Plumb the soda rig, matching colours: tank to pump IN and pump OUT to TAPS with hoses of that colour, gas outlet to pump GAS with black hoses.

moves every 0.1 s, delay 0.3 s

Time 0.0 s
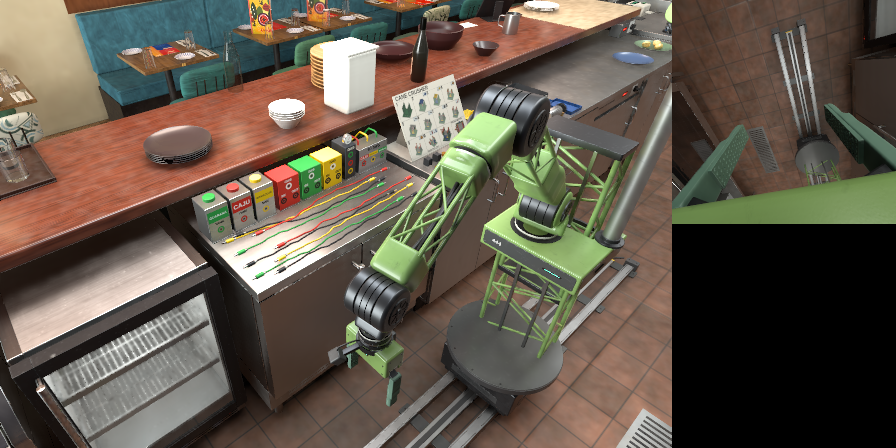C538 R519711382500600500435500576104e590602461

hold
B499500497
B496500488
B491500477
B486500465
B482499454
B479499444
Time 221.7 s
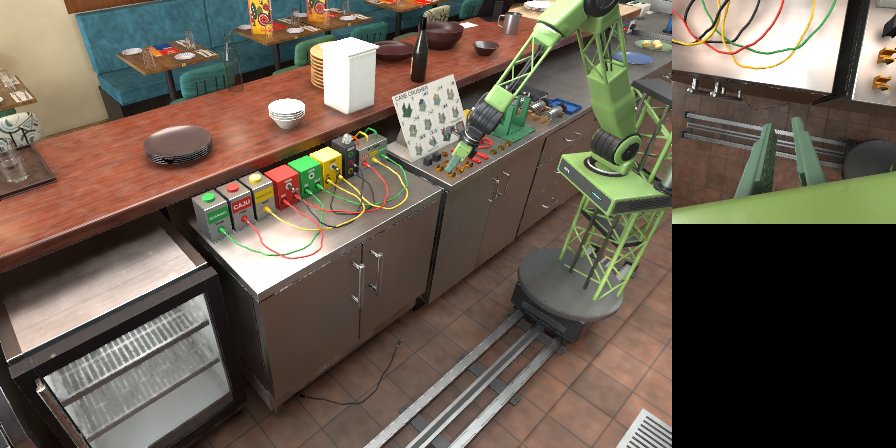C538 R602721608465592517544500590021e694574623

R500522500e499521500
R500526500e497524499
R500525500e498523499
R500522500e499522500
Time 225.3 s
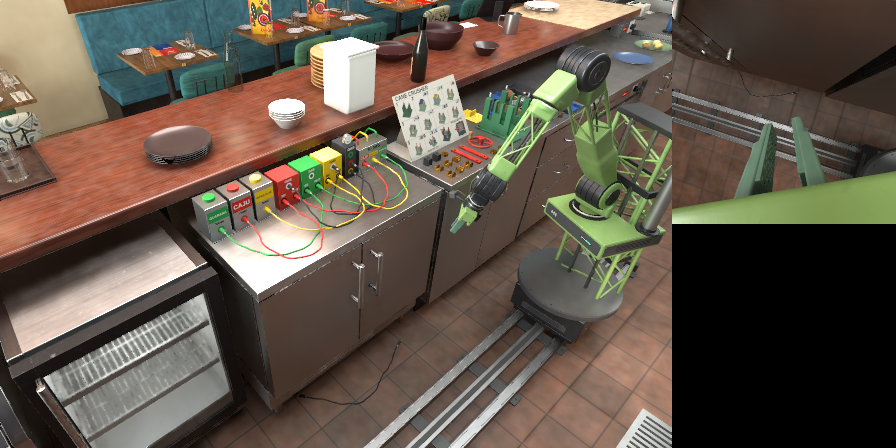C538 R610775585464592513534500594021e698628611

R495528501501506497500
R492543501502508496500
R491548502502509496500
R491552501502510496500
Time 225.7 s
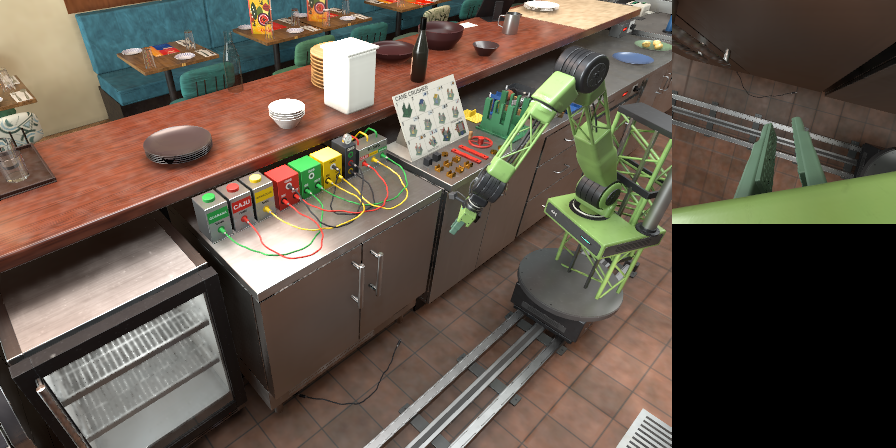C538 R609778585465592515536499593024e697629611

R491552502502511496500
R491551502502511497500
R491552502502510497500
R491552501503510498500
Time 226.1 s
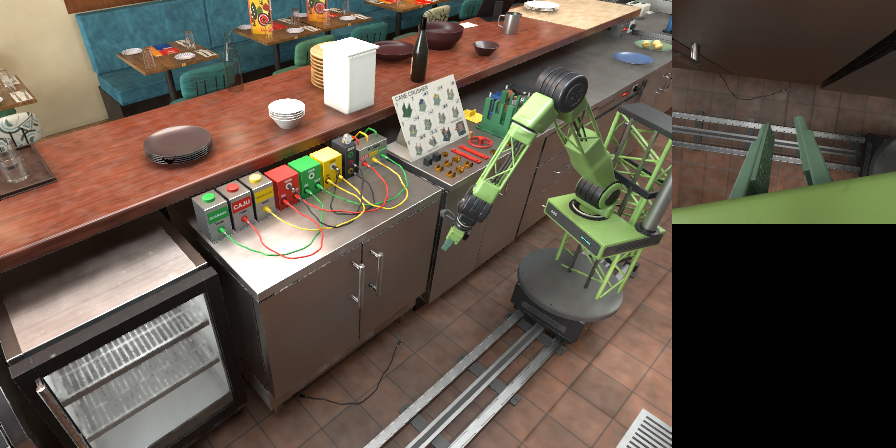C538 R605799586473594522549494587027e682642603

R491552501503510498500
R491552502503510499500
R491551502502511499500
R491551501502510500500
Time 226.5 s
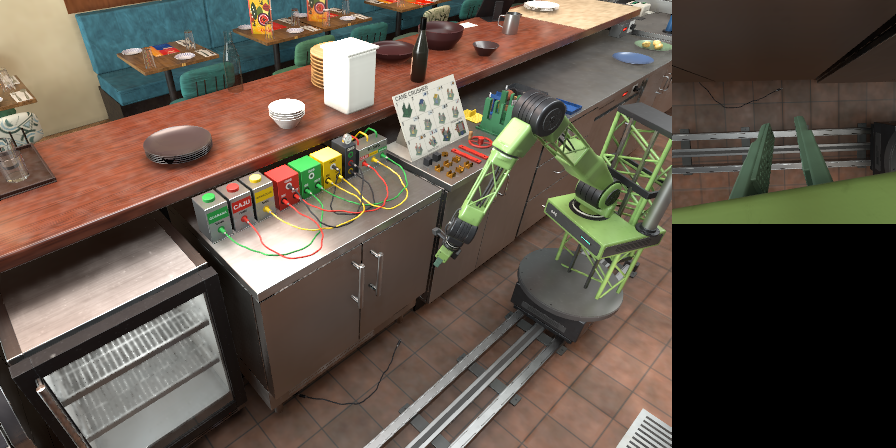C538 R602821587481594529562488578027e666659596

R491551502503510500500
R491552502503510500500
R491552502503510501500
R492552502503510502500
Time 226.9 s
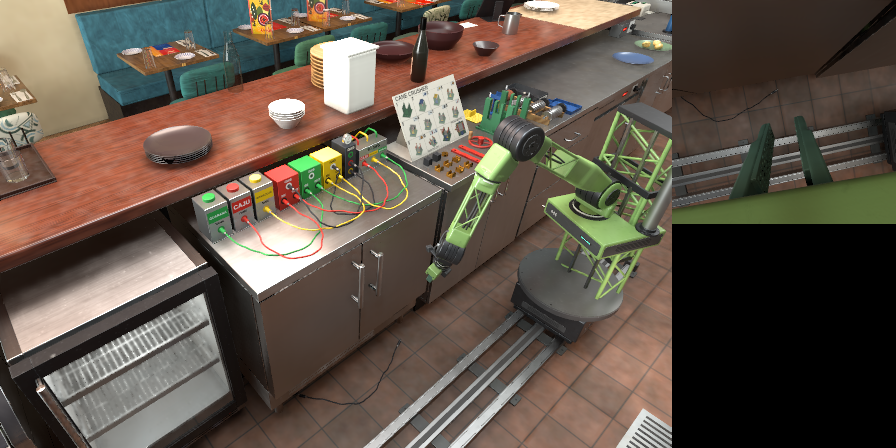C538 R598843587487593535572485567027e652678589

R493552502502509502500
R493552503502509502500
R493551504503509502500
R493552503503509502500
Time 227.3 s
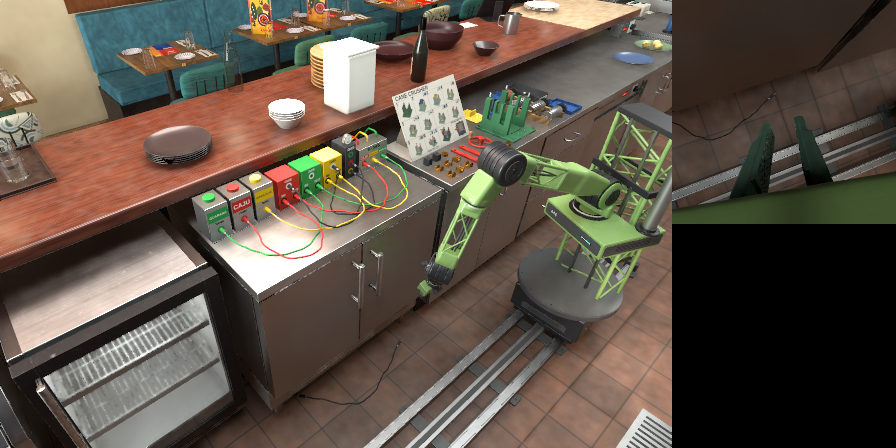C538 R594866588492591541582483554027e642700584

R493552503502509503500
R494552504502509503500
R495552504503509503500
R495552504503509504500
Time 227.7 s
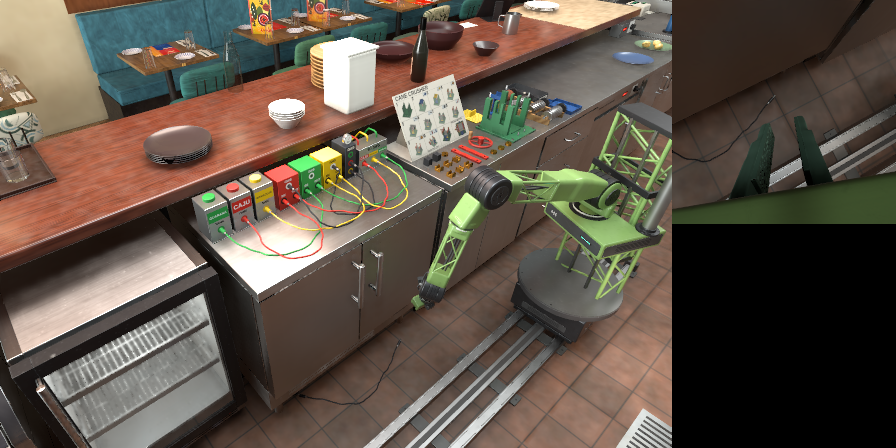C538 R591888590496589545589483542027e634722581

R495553504502509504500
R495553504502509505500
R495552504502508505500
R495551505502508505500
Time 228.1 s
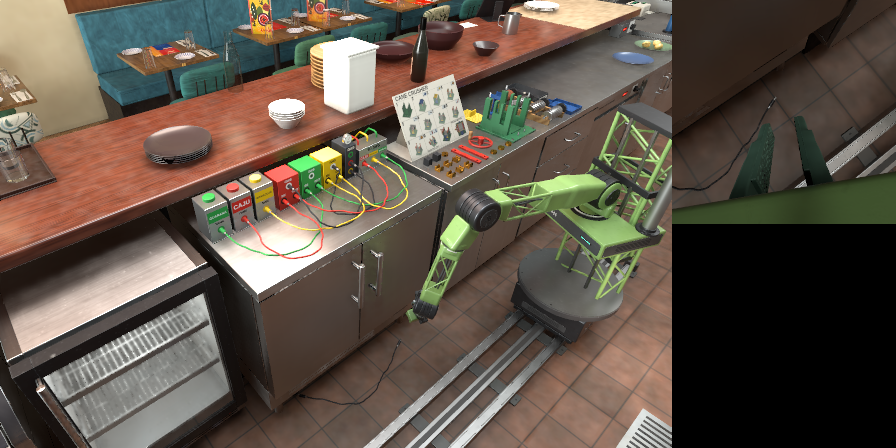C538 R589910591498587549595486529027e628745579

R494550506502508505500
R494549508501508506500
R493546510501508506500
R492543513501508506500
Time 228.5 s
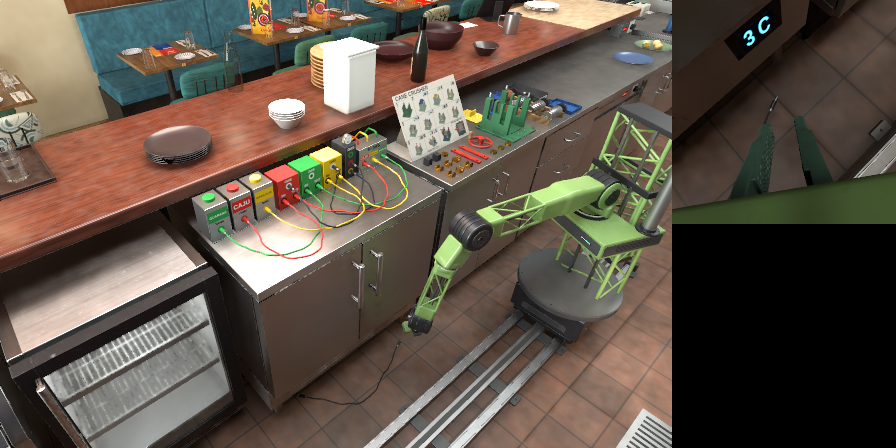C538 R587933594499585552598492515027e626768579

R492541515501508505500
R491538517501507505500
R491535517501507506500
R493530514501506505500
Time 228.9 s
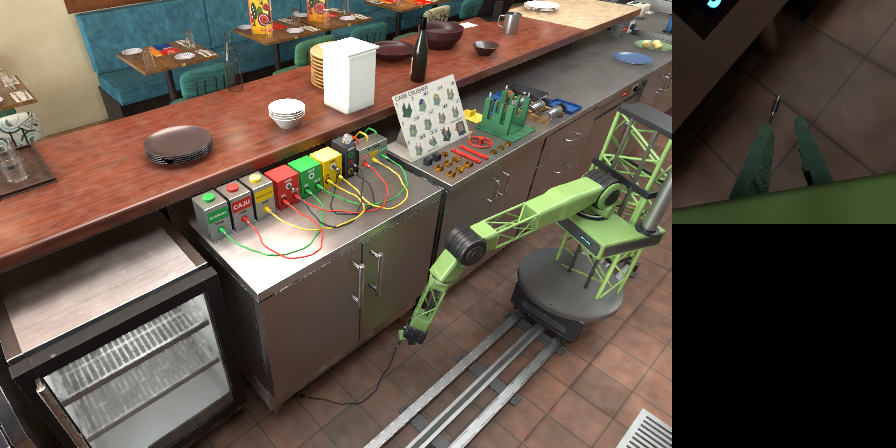C538 R584952598499584554600499503027e625790582

R494523511500505504500
R496513507
R498504503
hold
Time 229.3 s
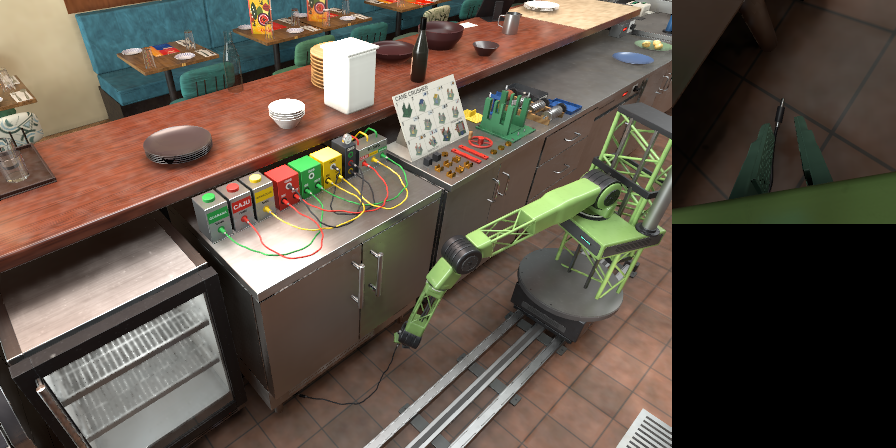C538 R580966605499583555600506493027e625807588

hold
hold
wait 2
R499504502500503501496
R498508505500507501500
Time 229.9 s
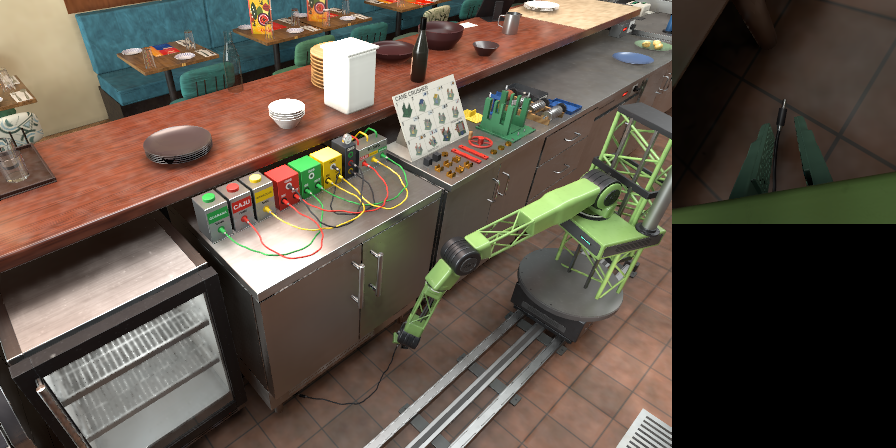C538 R579968606498584555599508492027e625810590

R497512509499510501500
R496513510498512501500
R497514510498511501500
R497515508499509502500
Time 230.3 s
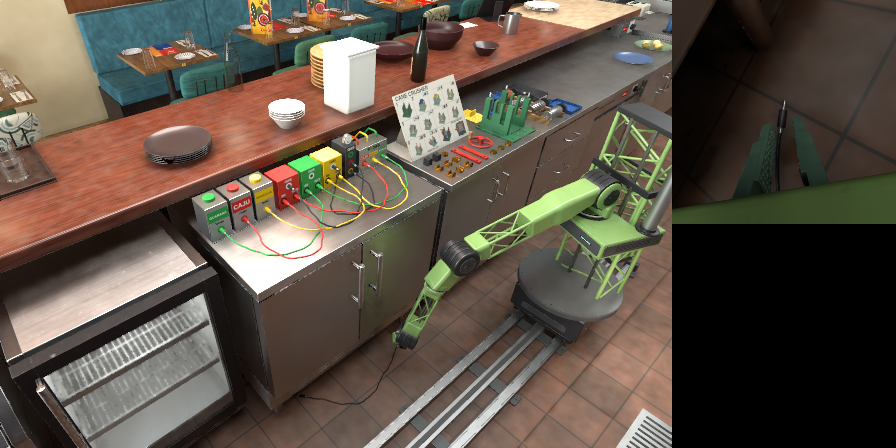C538 R579970607501584555599508485023e625813591

R498514504500506501500
R500515502
R499511500
R500507500
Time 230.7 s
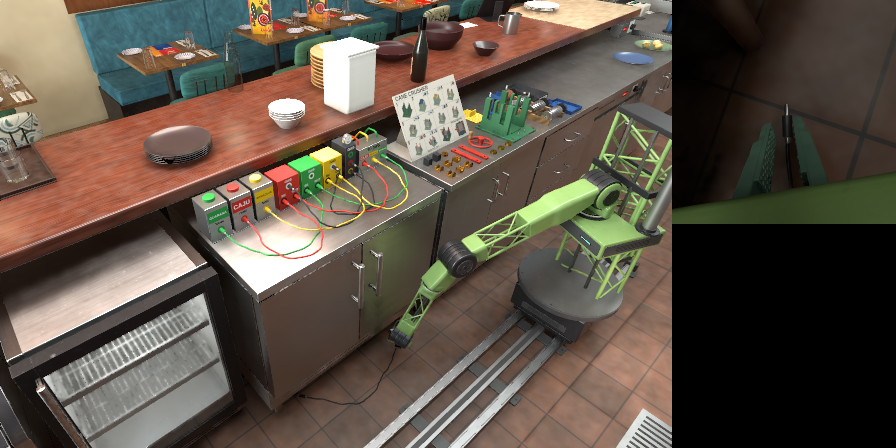C538 R577976611507585553595510470023e625820597

hold
R500503500
hold
hold
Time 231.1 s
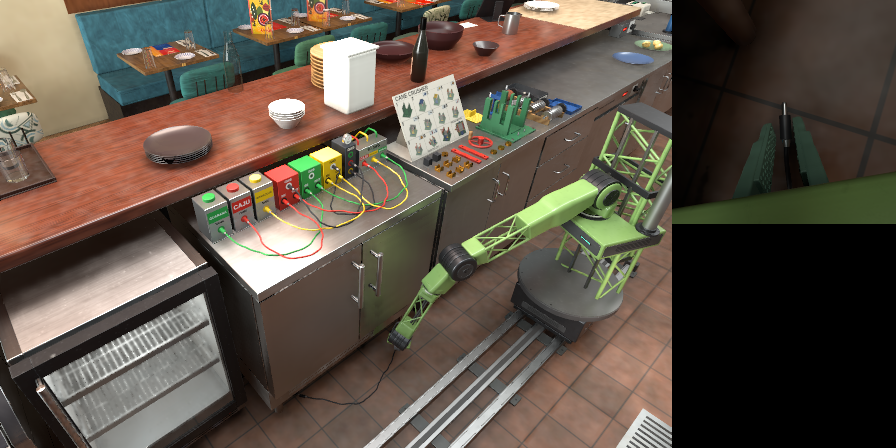C538 R577980611509585553595510469023e627827598

R500503500500500501477
hold
hold
hold
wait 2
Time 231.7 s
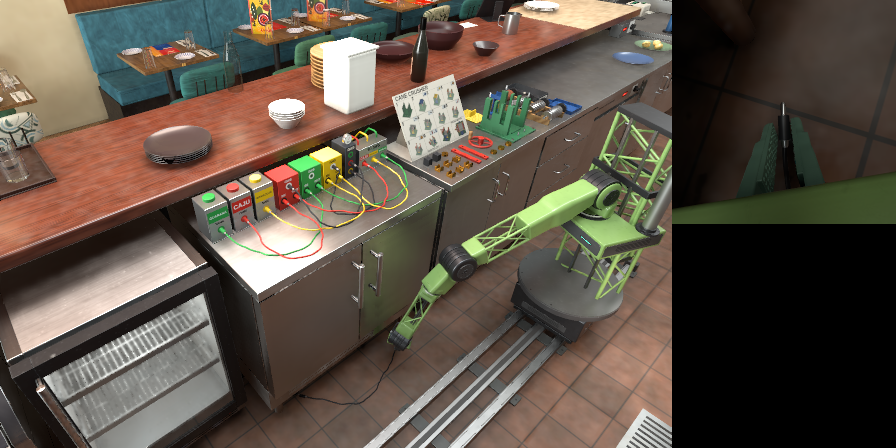C538 R578980611509585553595509469014e627827598

hold
hold
R501490497500495500500
R502479494500491499500
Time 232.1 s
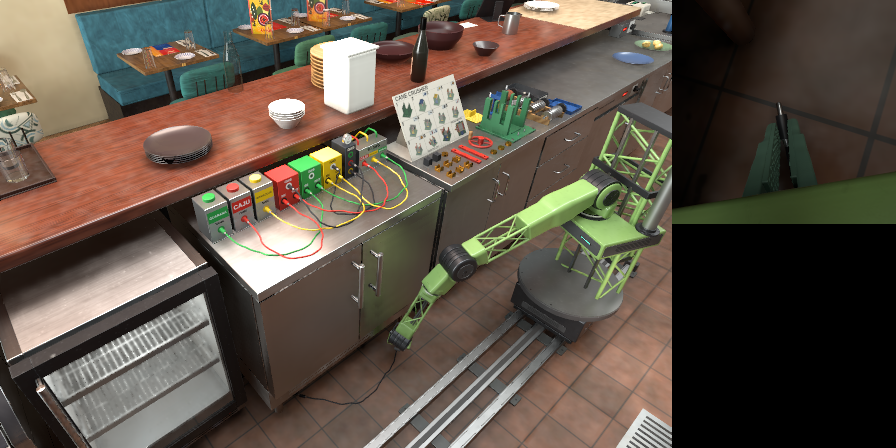C538 R577980611508585553595510469012e627827598

R503469490500489498500
R506467488501488497500
R507462484500488496500
R509460482500489494500
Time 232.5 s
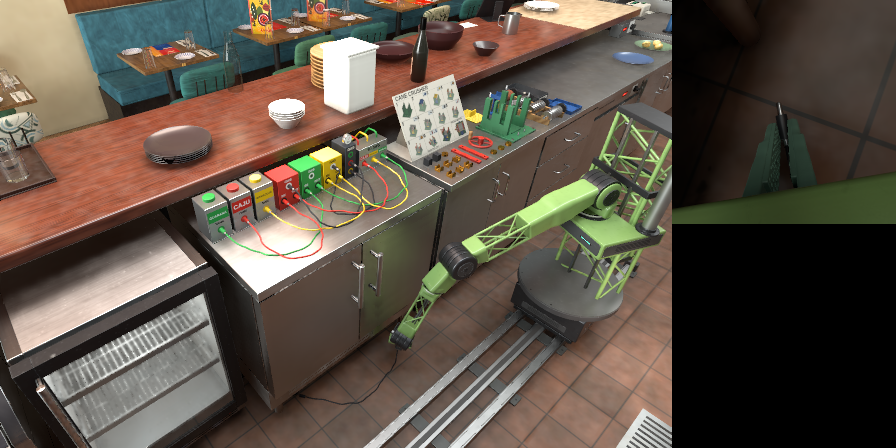C538 R578976610505585553597510476011e626821596

R509457482500490494500
R509456483500490494500
R507453486499490494500
R507452489499490494500
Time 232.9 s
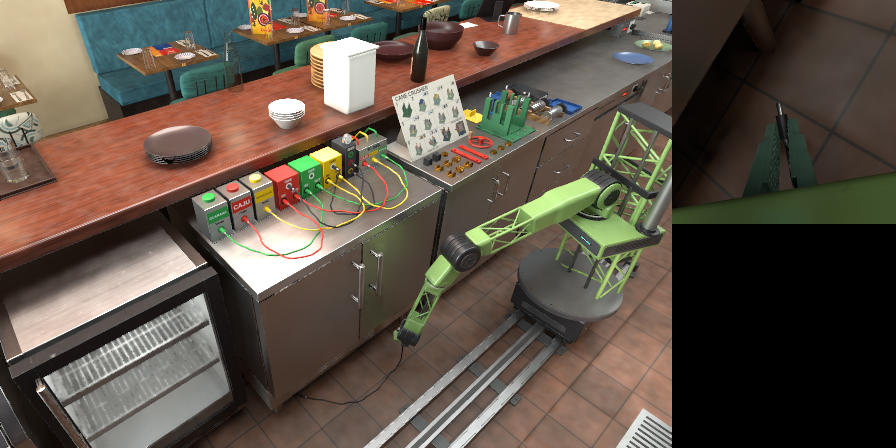C538 R581961604500584554600504493012e624802588

R506449493499491495500
R505448495499492495500
R504446497499493495500
R503445499499493495500
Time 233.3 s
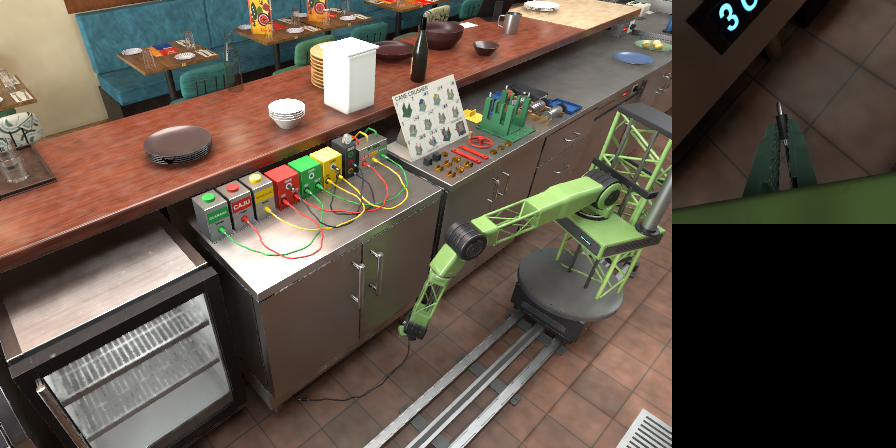C538 R584941598499585553600496508012e624780582

R503445500499493496500
R503445500498493497500
R503445500498493497500
R503445500498493497500
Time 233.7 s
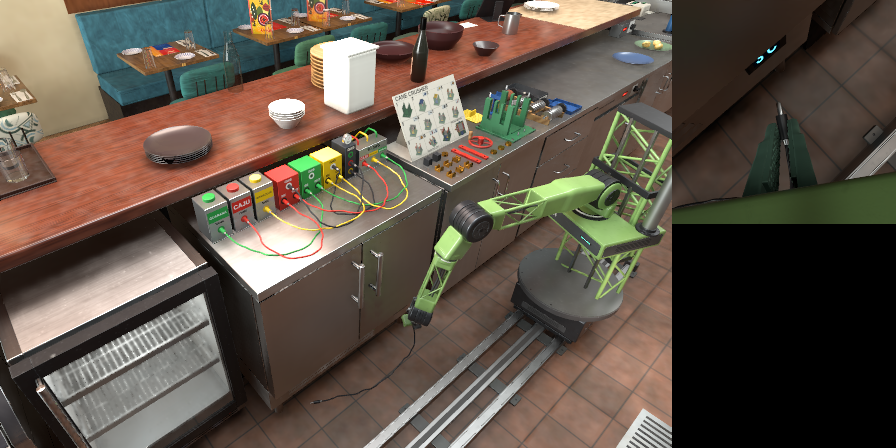C538 R586918596498586551597490520012e625756582

R503446500498493497500
R503445500498493498500
R503445501499493498500
R504445501499493498500
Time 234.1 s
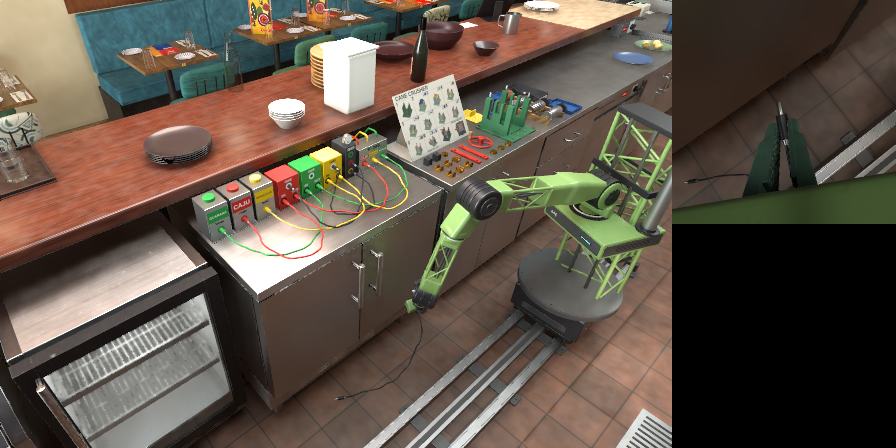C538 R587895596496588548594487531012e629732584

R504446502499494499500
R504445503499494499500
R504446503499494499500
R505446504499494499500
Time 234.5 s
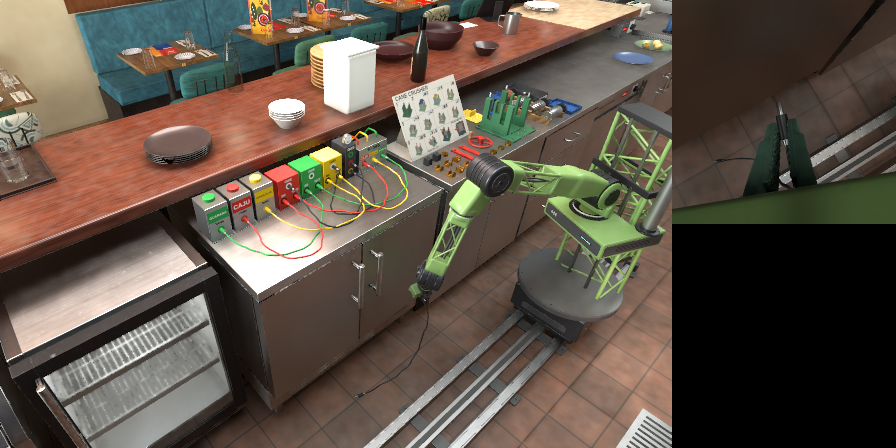C538 R589871596493589546590485541012e635709587

R506446505499495500500
R505446506500495500500
R506446506500495500500
R506446506500495500500
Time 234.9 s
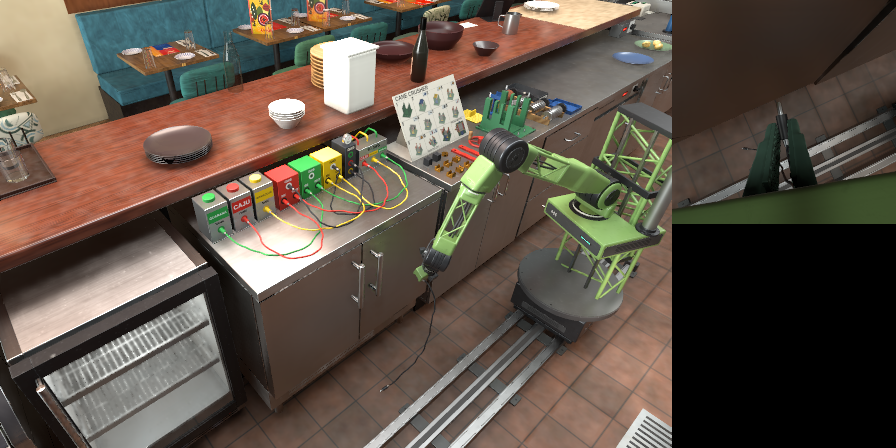C538 R591848598490590543585485550012e644688592

R506445507500495501500
R506446508500496501500
R507446509500496501500
R507446508500496502500
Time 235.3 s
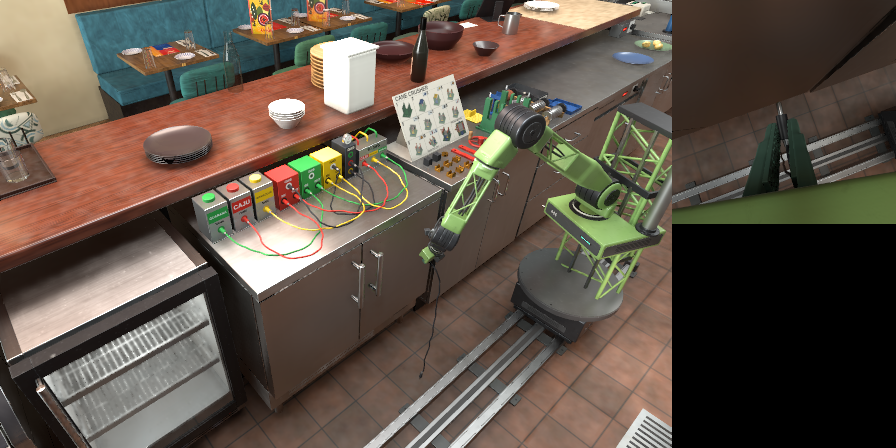C538 R593825600486590542582486556012e656669598

R507447508500496502500
R506447508500496502500
R506446508500496502500
R506445508500496503500
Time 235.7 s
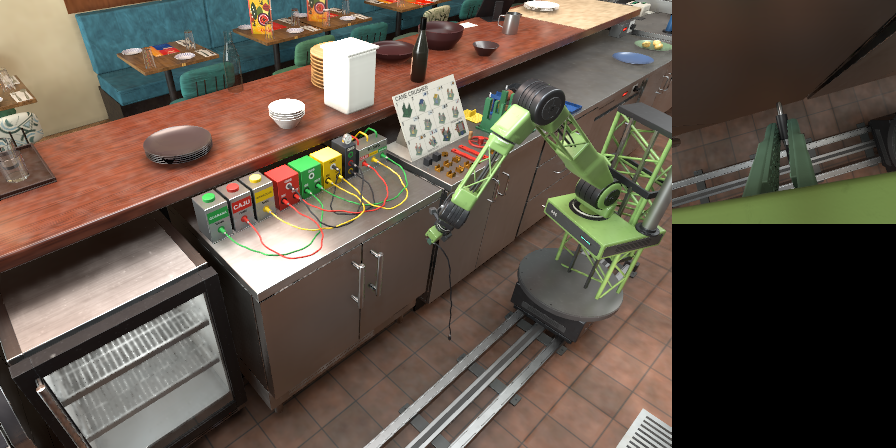C538 R596801604481589541578488562012e670651605

R506446509500496503500
R506446509500497503500
R505446510501498503500
R505446510501498502500
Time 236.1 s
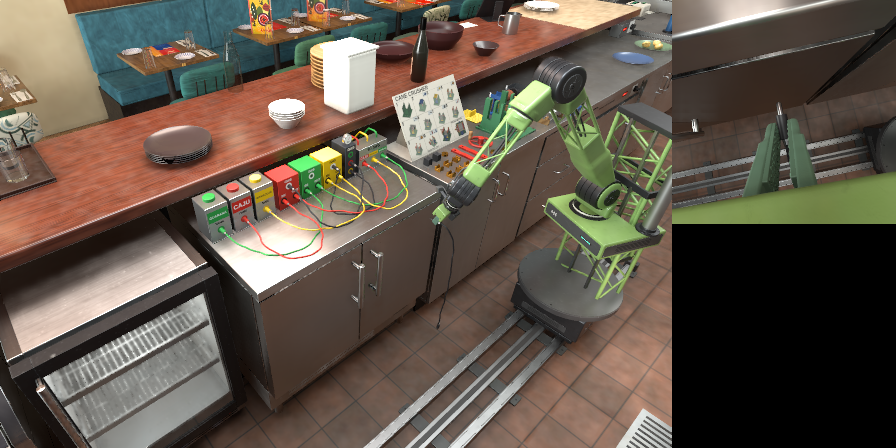C538 R599778607475589539574491566012e685636613

R504446510501498502500
R504446510501499503500
R504446510501500503500
R504446511501500502500
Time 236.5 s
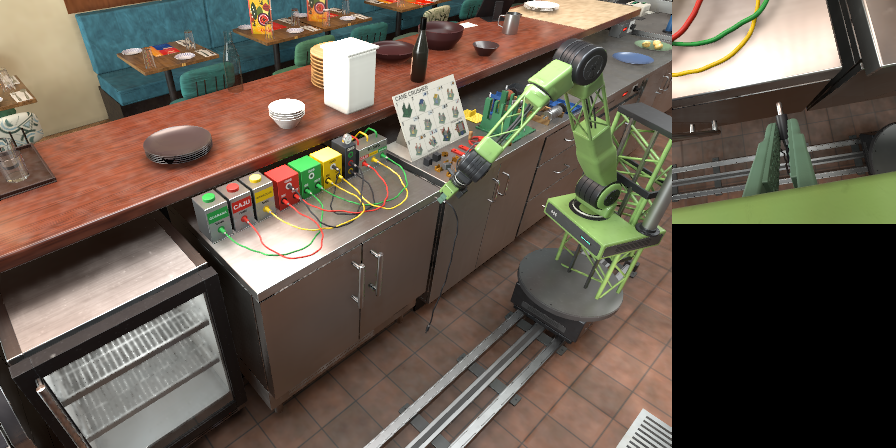C538 R601755611470587539572494569012e700624621

R504446511501500502500
R503446511501501502500
R503446512
R503446513501502501500
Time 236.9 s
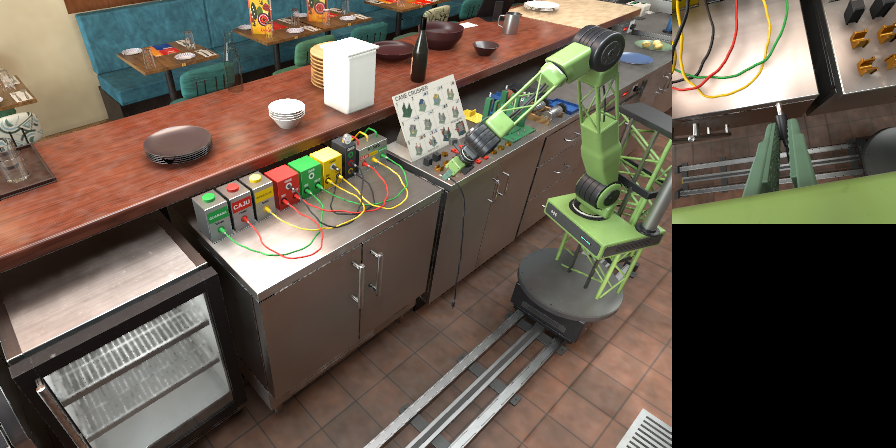C538 R603732616467586539571496570012e715616628

R503446513500502501500
R503446512500502501500
R503446512500502500500
R503446512499502500500
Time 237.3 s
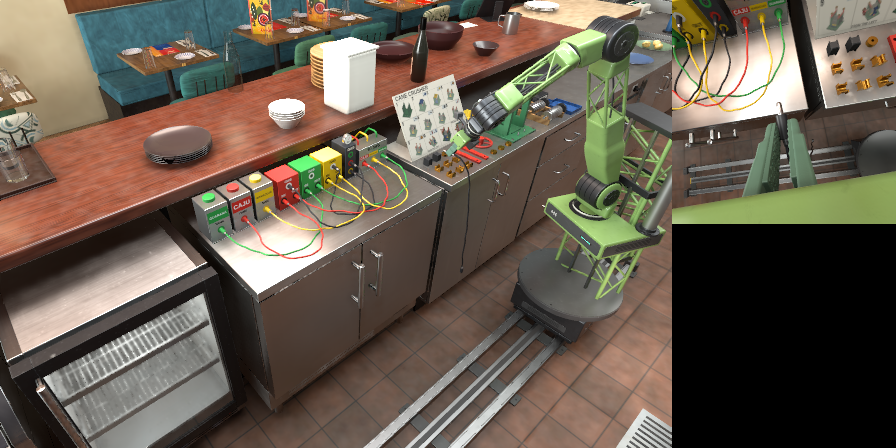C538 R604709621465585540573497569012e726611634

R502447512499502501500
R502449512499502501500
R502459509499502501500
R502470507
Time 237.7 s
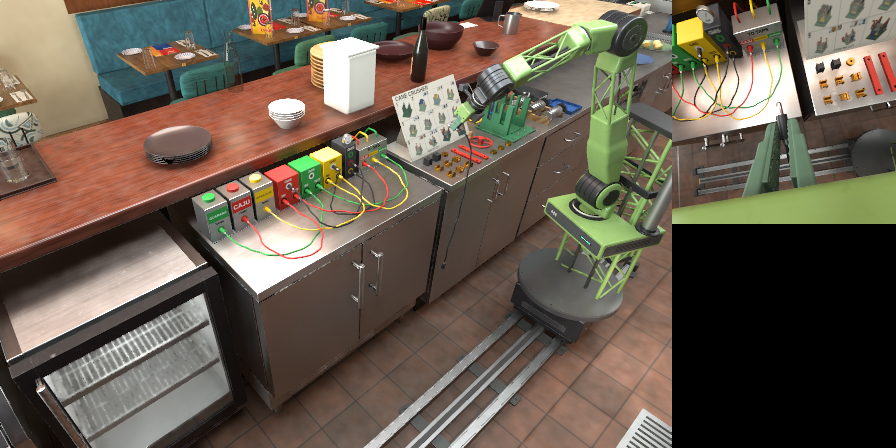C538 R606685626466585540574498567012e734608638

R500485503
R500495501
hold
hold
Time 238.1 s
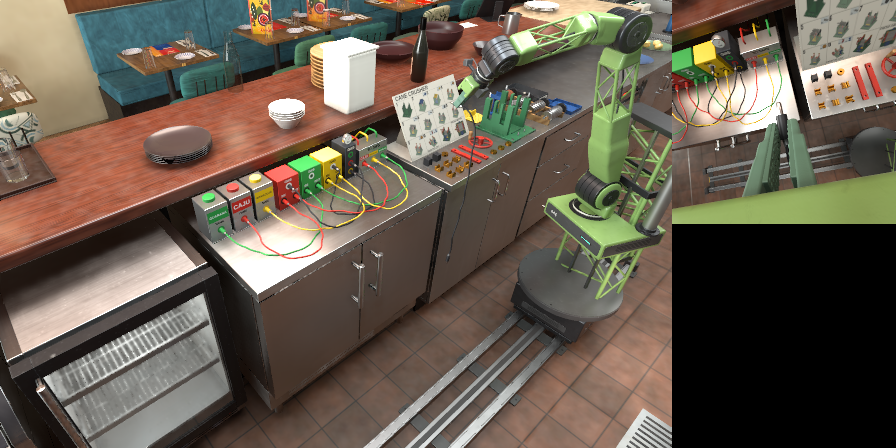C538 R607667630466585540576500565011e738607641

hold
hold
hold
R500499500
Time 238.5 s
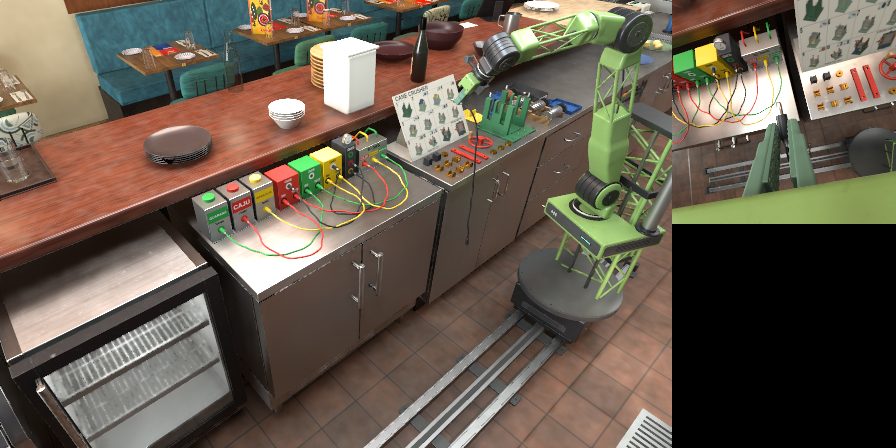C538 R607666630466585540576500565011e738607641

R500496500e499496500
R500492500e499492500
R500488500499500500500e499487500
R500484500e500483500
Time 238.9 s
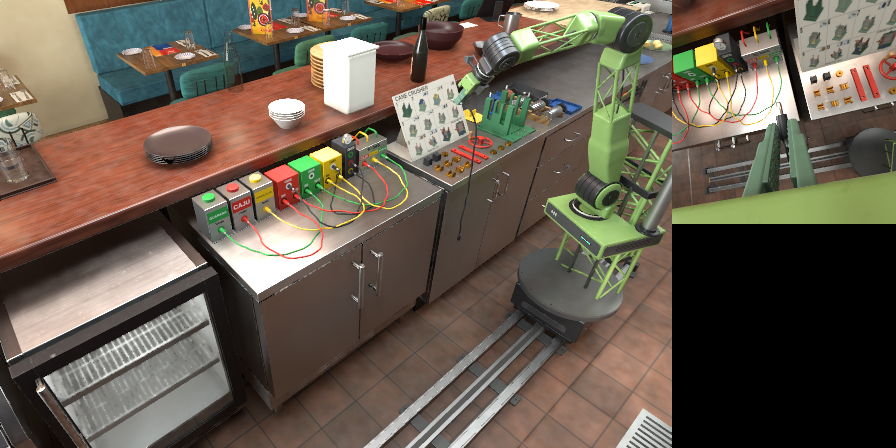C538 R607666630466585540576500565011e738607641

R500480500e500480500
R500477500e499479500
R500474500e499479500
R500476500e500479500
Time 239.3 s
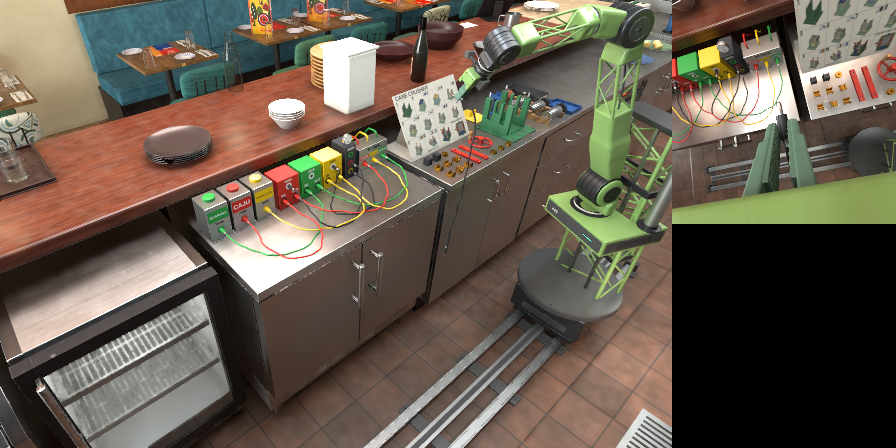C538 R606661630466585540576500565011e738602641

R500478500e500479500
R500479500e499479500
R501478500e500479500
R500480500e500479500
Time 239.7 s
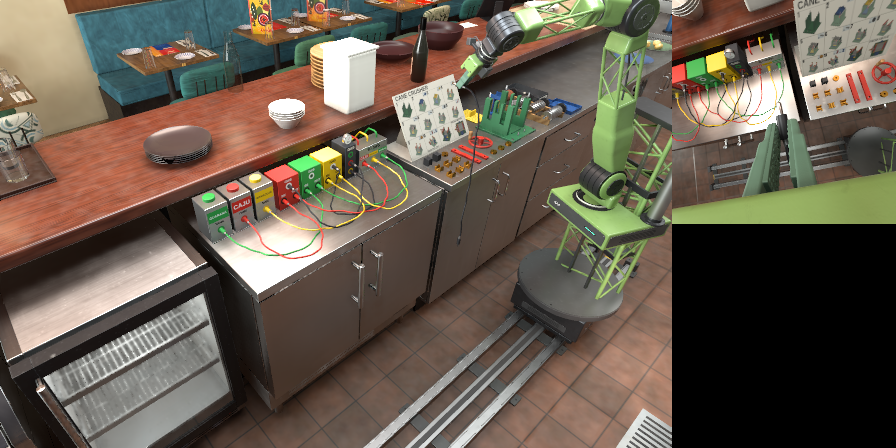C538 R606650630466585539576500565011e738593641

R500480500e499479500
R500479500e499479500
R500479500e500479500
R500480500e499479500
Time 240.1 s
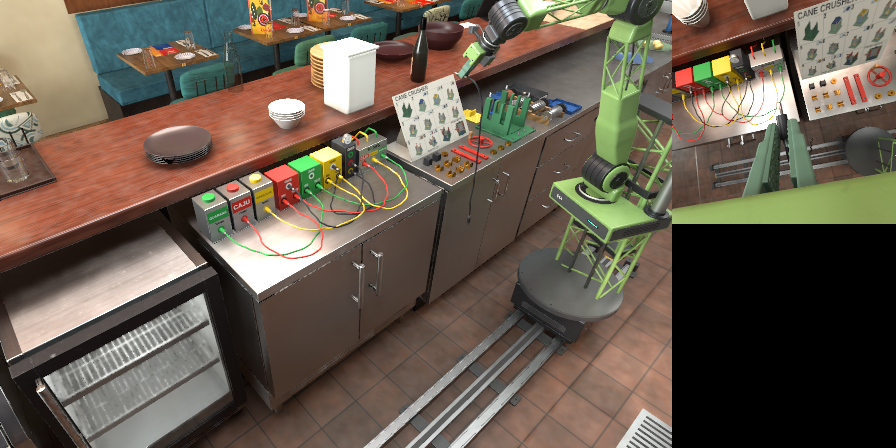C538 R606641630466585540576500565011e738584641

R500479500e499479500
R500479500e500479500
R500480500e500479500
R500479500e500479500
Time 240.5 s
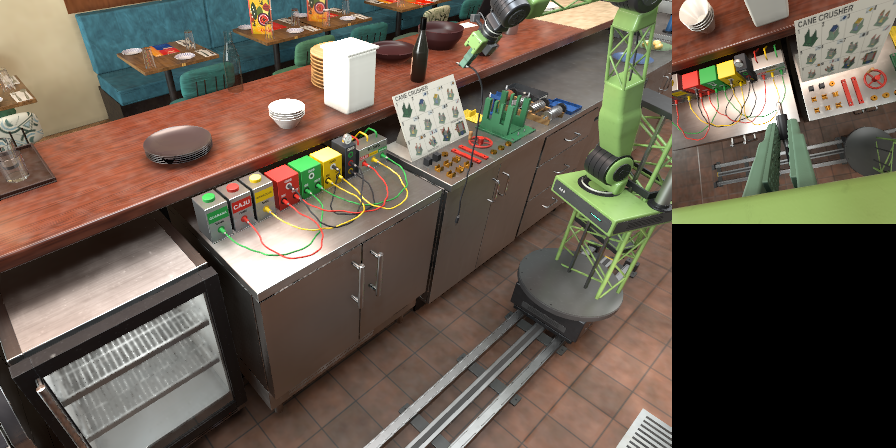C538 R606633630466585540576500565011e738575641

R501479500e500479500
R501478500e500479500
R500480500e499479500
R500480500e499479500
